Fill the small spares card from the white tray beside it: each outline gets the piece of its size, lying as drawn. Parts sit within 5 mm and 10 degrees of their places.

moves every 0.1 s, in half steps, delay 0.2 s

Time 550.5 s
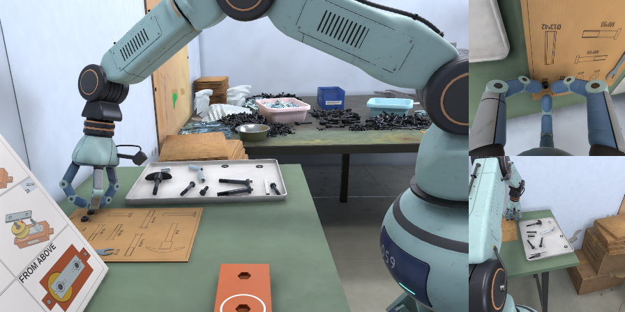C517 R422587436484596477448472419018t500483633i514508632m485508633e506486428

R529474548509480495500
R543484568510470494500
R552490583514464492500
R557498589517462493500
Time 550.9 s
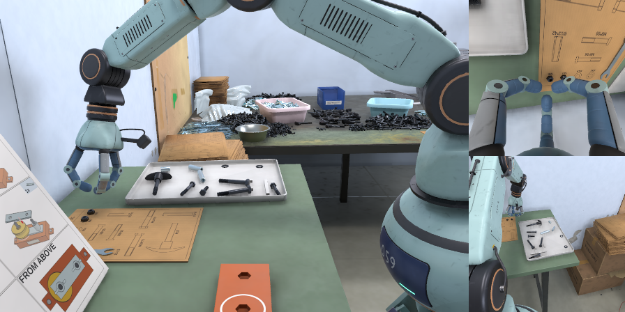C517 R426580442487597479455476414018t500483633i514508632m485508633e508482429

R559506591518462494500
R559512591519462496500
R554516587517464497500
R549516578517466497500
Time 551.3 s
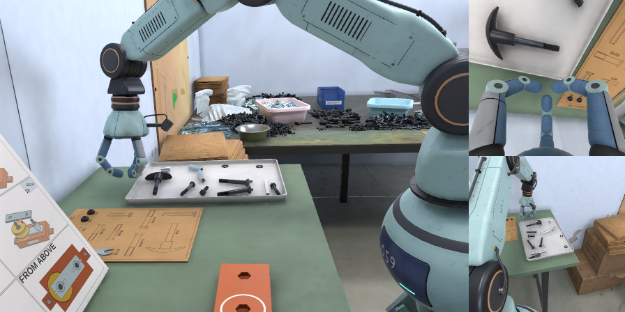C517 R438580462497599488480488403018t500483633i514508632m485508633e512480435

R535514556512476497500
R520510530506486499500
R508506514504494500500
hold
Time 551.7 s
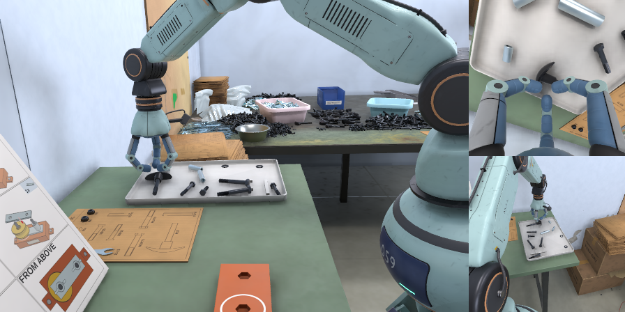C517 R449583478500600498504498400018t500483633i514508632m485508633e515478440

hold
hold
hold
R499510498t500494500i506503500m495503500
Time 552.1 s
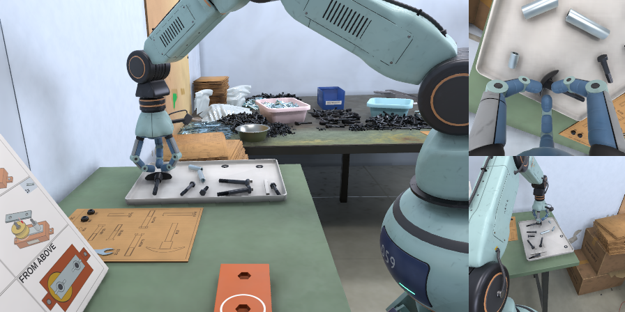C517 R450584480500600500507500400018t500483633i514508632m485508633e515478441

R499522498
R499526498
R499524498i502501500
R500518500
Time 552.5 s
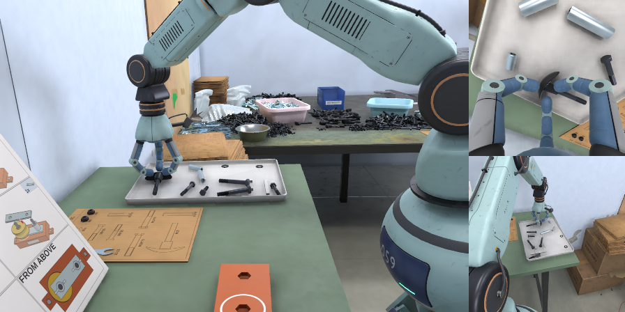C517 R450587480500600500506500400028t500478633i519511632m482510633e514479441

R500510500
R500504500
R500502500
hold
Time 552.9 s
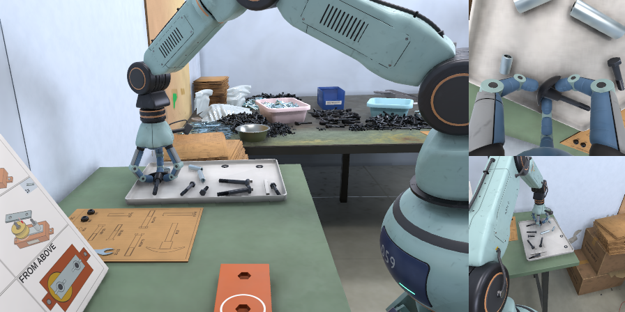C517 R449590480500600500506500400030t500477633i520511632m480511633e513481441

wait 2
Rt500506500i496498500m505498500
hold
Rt500505500i496498500m504497500
Rt500501500i496498500m504497500
Rt500498500i496497500m500499500
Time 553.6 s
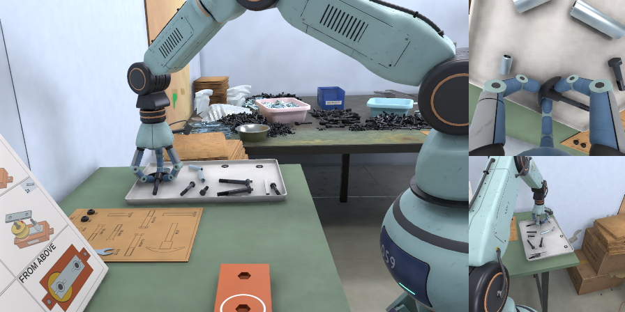C517 R449590480500600500506500400023t500481633i518510632m483510633e513481441

Ri496497500
Rt500502498i498499498m503498497
Rt500506497i495498496m507496496
Rt500505498i497498497m506497497
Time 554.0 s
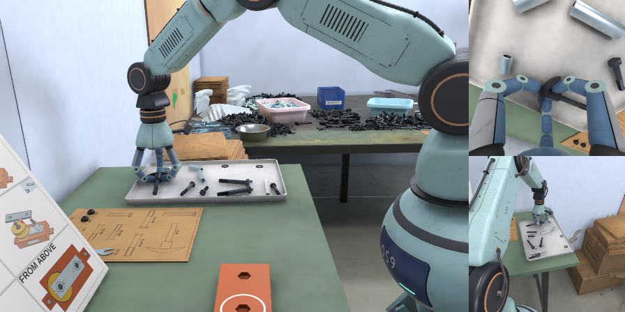C517 R449590480500600500506500400021t500480633i514508633m484509633e513481441

Ri496498497m506497497
Ri495497497m506497496
hold
hold
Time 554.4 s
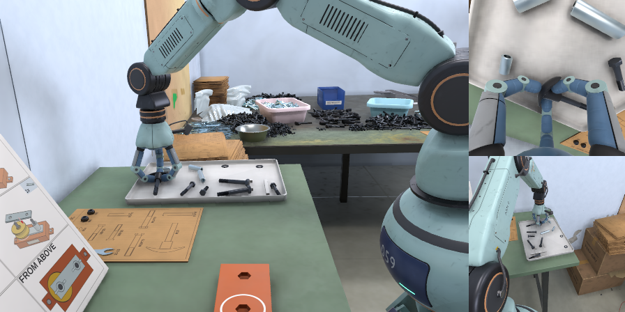C517 R449590480500600500506500400018t500482632i514508632m485508633e513481441

R500492500t500504498i495498497
R500484500
R500476500
R500470500
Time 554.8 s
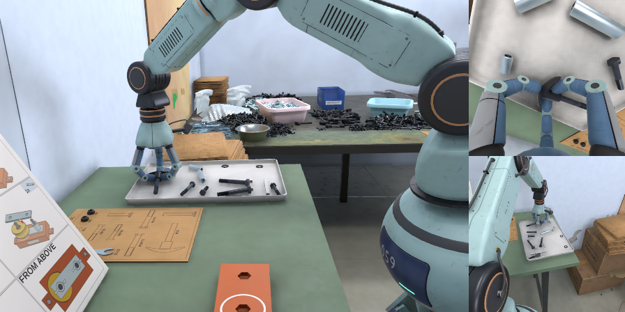C517 R449589480500600500506500400018t500482632i514508632m485508632e513481441

R502464492500508500500
R503464482500520500500i494497497m507496496
R508468463499542498500t500505497i493497496m508496495
R512476446499564498500
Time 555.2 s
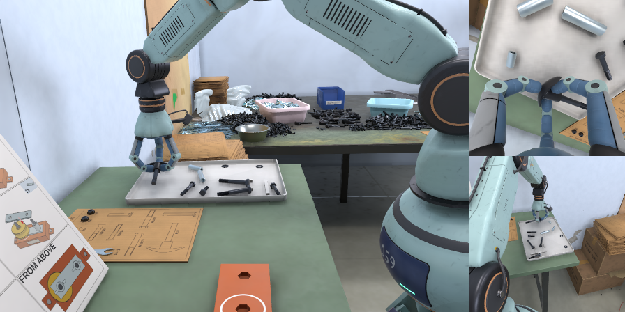C517 R450582479500600500502500400018t500482632i514508632m485508632e515478440

R512486435500576500500m508495495
R513494432500580500500
R514498429499584498500
R515498428497584499500
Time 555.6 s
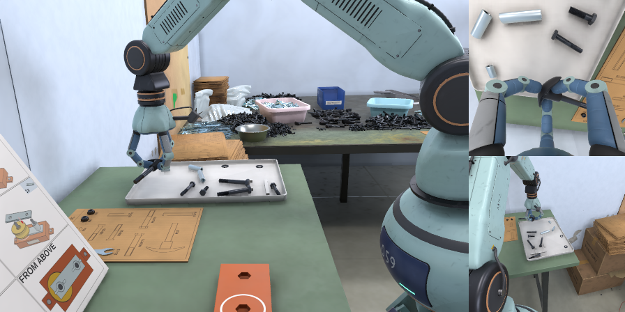C517 R452578467500600501455500411018t500483632i514508632m486508632e518470433

R514500429497584499500
R514500429499584498500
R515500431499584498500
R517500430499584498500
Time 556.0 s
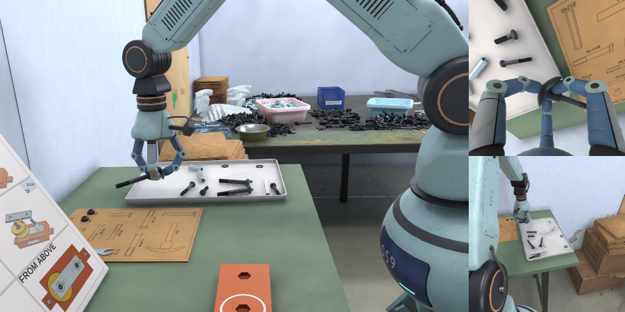C517 R455578451500600500410500456018t500482632i514508632m486508632e521464426

R515502431500584500500
R515504431500584500500
R514504429499584498500
R515504431499584498500
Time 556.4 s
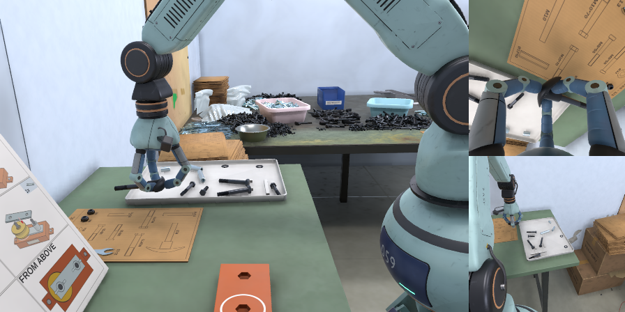C517 R458578435500600501402500518018t500482632i514508632m486508632e524460418

R515506431500584500500
R515508431500584500500
R514508429498584501500
R514508429497584499500m509496495
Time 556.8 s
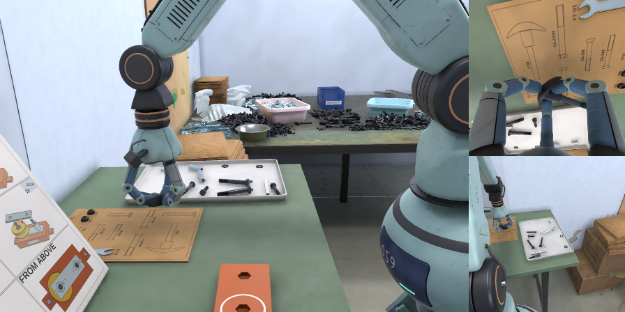C517 R462580420500600501432500573018t500482632i514508632m486508632e525458412

R514510434499578498500
R512512442500570500500
R509512457500552500500
R506514475500532500500
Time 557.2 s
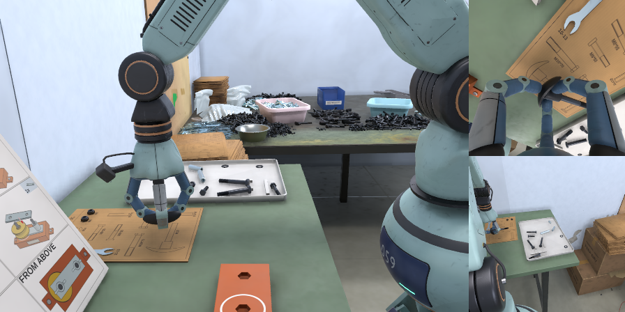C517 R464582405500600500486500599018t500483632i514508632m486509632e526457406

R501522490
R501526497
R500526500
R500520500
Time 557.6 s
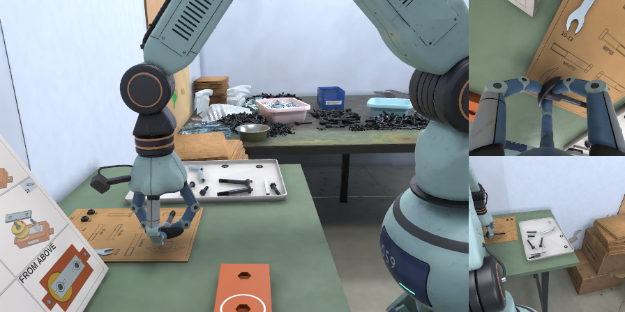C517 R466586400500600500506500600018t500483632i514508632m486509632e525458403

R500512500
R500508500
hold
hold
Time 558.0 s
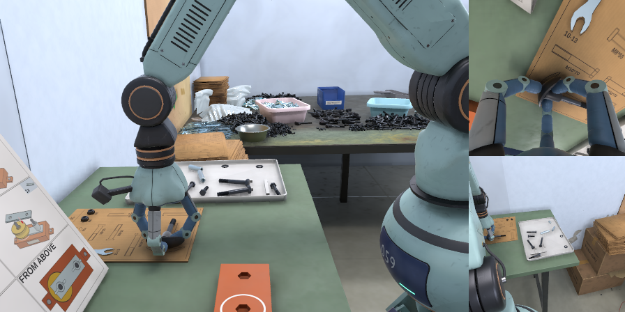C517 R466590400500600500506500600018t500483632i514508632m486509632e523460403

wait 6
R500500500500502500500
Rt500504498i494498496m507496495
Rt500501500i497499499m503498499
Rt500499500i501500500m499500500
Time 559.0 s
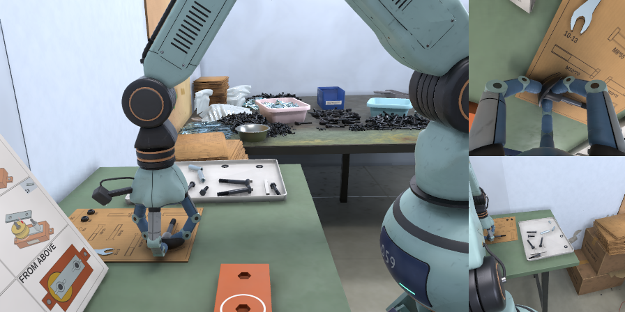C517 R466590400500600500507500600018t500483632i514508632m486509632e523461403

Rt500497500i502502500m497501500
Rt500495500i504503500m496502500
hold
Rt500498500m498502500
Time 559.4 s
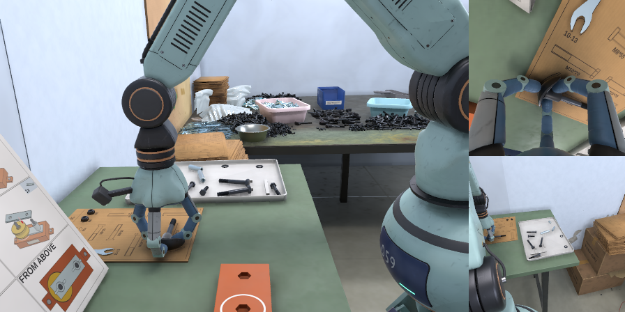C517 R466590400500600500507500600022t500480632i516509632m484510633e522461403

hold
Ri501500500m499501500
hold
Ri501501500m499500500
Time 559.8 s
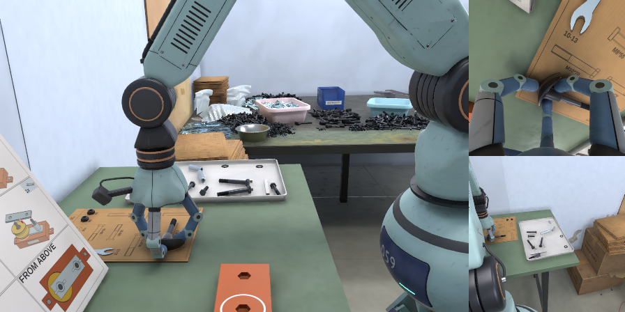C517 R466590400500600500507500600029t500477632i519511632m481512633e523461403

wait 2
R500494500
R500486500
R500478500
R499472503
R501468513500498500500
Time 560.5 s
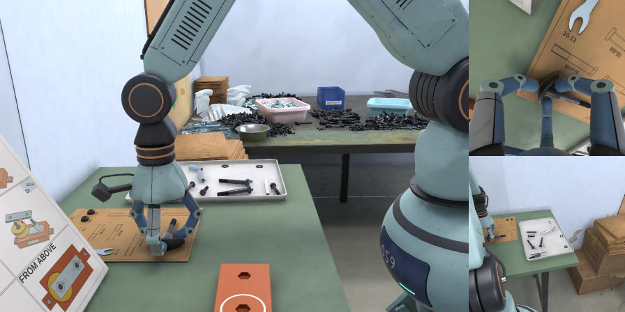C517 R466588400500600500507500600030t500477632i520512632m481512633e523460403

R502470527500496500500
R506476553500494500500
R508484581500492500500
R507490598500490500500
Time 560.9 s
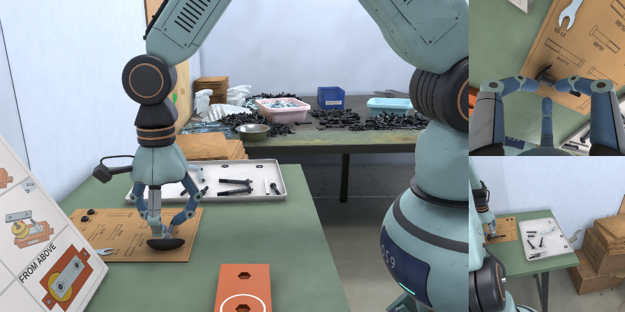C517 R466581404500600500504500600030t500477632i520512632m480512633e527457404

R508496607500488500500
R509502609500488500500
R509506606502488499500
R509508606502488499500
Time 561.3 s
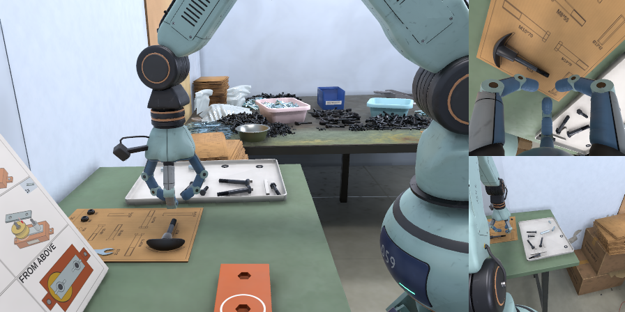C517 R468580426499600499496501600030t500477632i520512632m480512633e529455412

R508510607500488500500
R508510600500490500500
R507510591503490501500
R505508564503492501500
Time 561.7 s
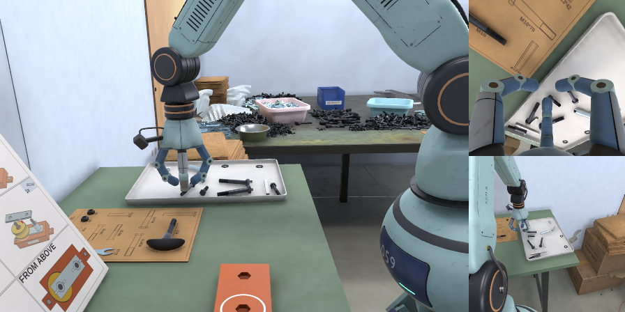C517 R470582449500600499487501599030t500477632i520512632m480512633e527458422

R504506537
R500502516
hold
hold
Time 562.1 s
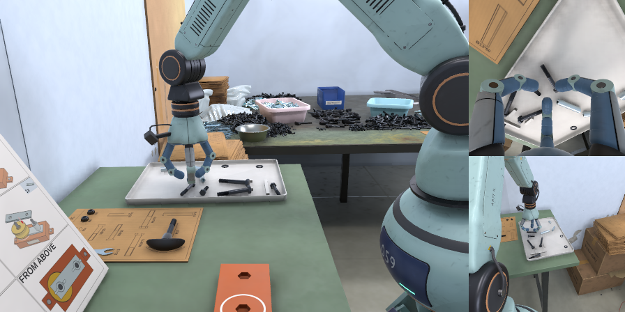C517 R471583462500600500483500599030t500477632i520512632m480512633e526461429

hold
hold
R500514500t500501500i499499500m502499499
R499526498t500503499i496497498m505497498
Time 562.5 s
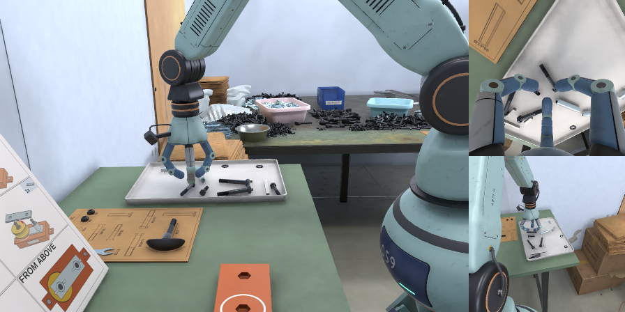C517 R471583462500600500483500599030t500477632i520512632m480512633e526461430

R497528499t500501500i499499500m501499499
R497524499t500503499i497498498m503498498
R499518498t500500501i500500501m500499500
R500512500t500502499i497498499m504498499
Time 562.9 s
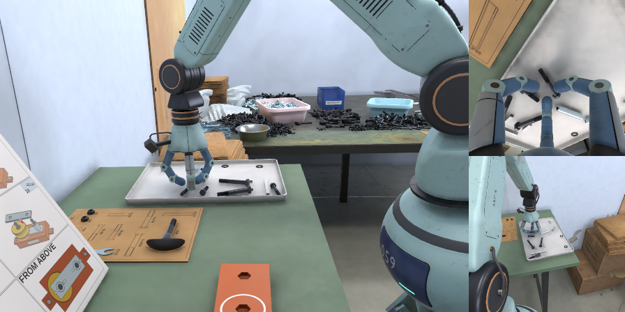C517 R470588462500600500483500599025t500479632i517510632m483510632e524463430

Rt500499500i501501501m499501501
Rt500502499i498499499m502499500
R500500500t500499501i501501501m498501502
Rt500502500i498499500m502499500
Rt500500501i500500501m499501501
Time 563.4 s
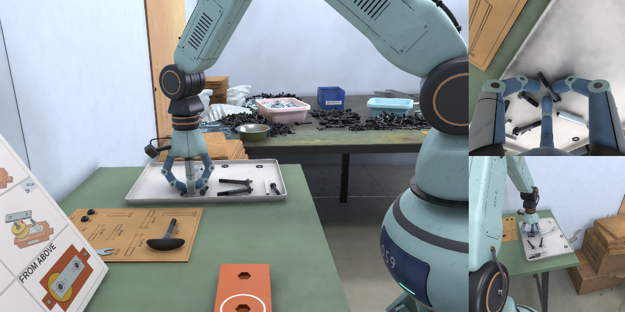C517 R470590462500600500483500599021t500481631i516509631m485509631e523464431

hold
Ri501500501
hold
Rt500505500i496498500m504497500
hold
Rt500505500i495497500m504497500
Rt500504500i496497500m504497500
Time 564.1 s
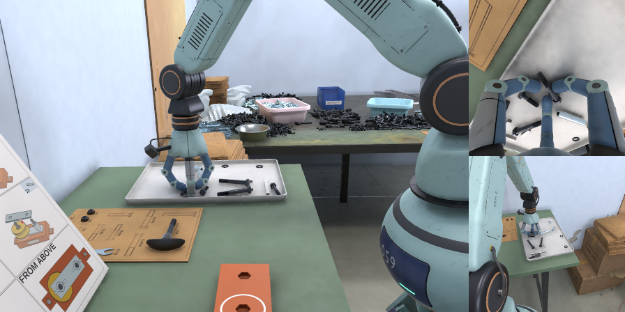C517 R470590462500600500483500599018t500483633i515509633m486509633e523464431

Rt500504500i496497500m504498500
Rt500504500i500500499m505498500
Rt500505500m505498500
Rt500505500m505498500
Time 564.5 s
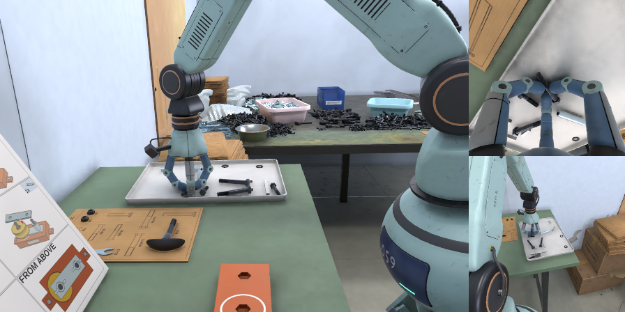C517 R470590462500600500483500599009t500488633i512507634m489505633e523464431

Rt500505499m506498499
Rt500501499m502500498
Rt500502497i495497497m504498496
Rt500503497i494496496m505497495
Rt500502498i495497497m504498497
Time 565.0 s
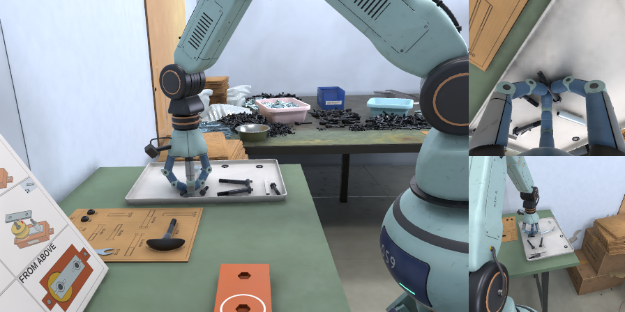C517 R470590462500600500483500599006t500492633i514508633m493504633e523464431

Rt500502499i496498498
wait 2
R500494500
R500486500
R500476500
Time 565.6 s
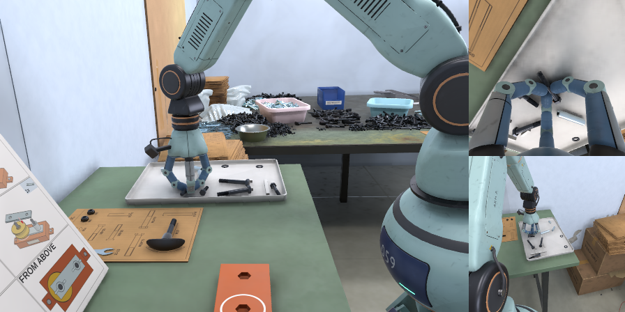C517 R470590462500600500483500599004t500492632i513507633m493503632e523464431

R499470498
R491468489500498500500
R480470475500496500500
R459476450499492498500
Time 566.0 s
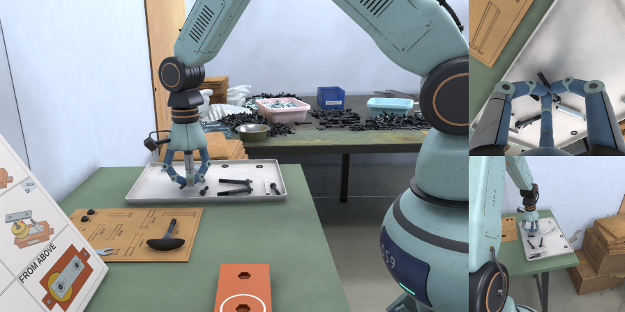C517 R470586462500600500483500599004t500492632i513507633m493503632e525462430

R438482427499486498500
R427490413500482500500
R423498406500482500500
R421504405500482500500
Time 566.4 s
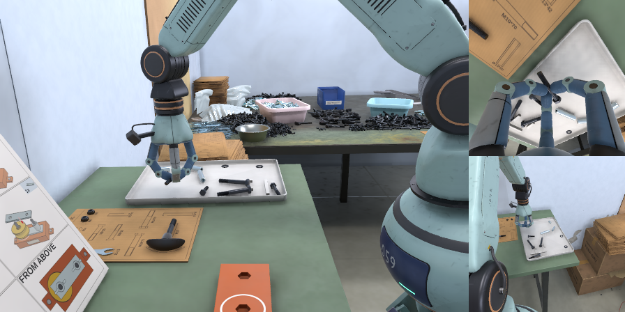C517 R462580451500600500477500597004t500492632i513508633m493503632e523462425

R419508406498482501500i495497497
R423512409498482501500m505498497
R433516419498484501500
R452520442499490503500
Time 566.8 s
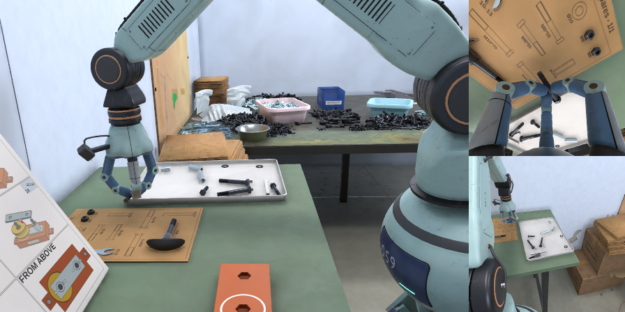C517 R446580433501600500465500594004t500492632i513508633m493503632e515469416

R471524466499494503500
R487526487m504498497
R496524498i496498498m503499498
R500522500
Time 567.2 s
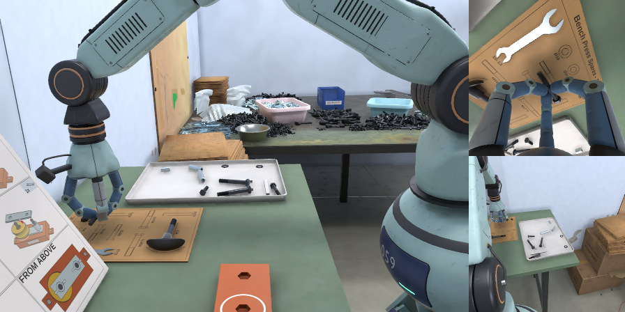C517 R433585417500600500456500590004t500492632i513507633m493503632e508478411

R500518500
R500512500
R501506502
hold
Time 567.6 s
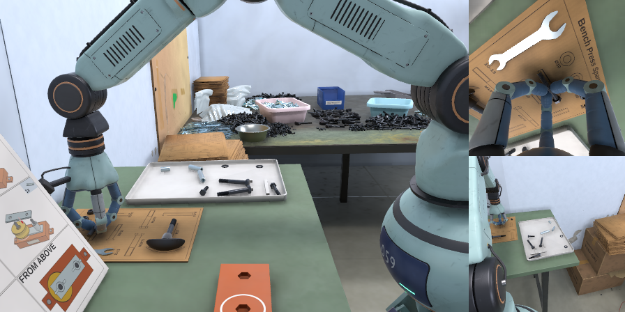C517 R433590417500600500455500589004t500492632i513507633m493503633e507481411

hold
hold
hold
hold
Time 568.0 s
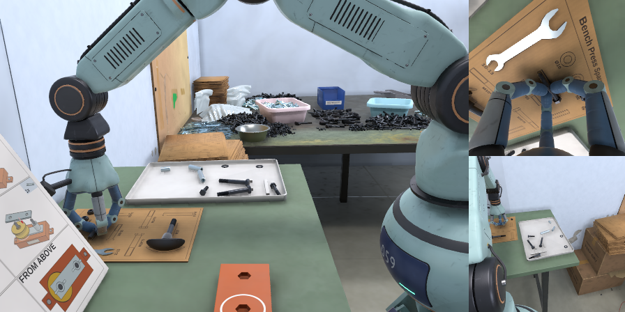C517 R433591417500600500455500589004t500492632i513507633m493503633e506481411

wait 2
Rt500501499i497498498m502499498
Rt500496500i499500499m497502499
Rt500491501i502501500m492505500
Rt500490501i503502499m491506500
Rt500492501i504502500m492506501
Rt500496500i502501500m496503501
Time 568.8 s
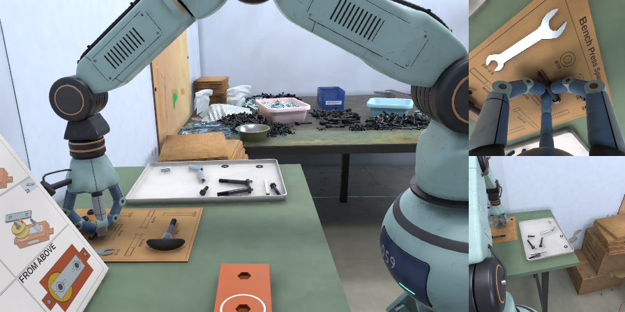C517 R433590417500600500455500589012t500486633i514508633m489506632e507481411

hold
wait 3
R500494500
R500486500
R500478500
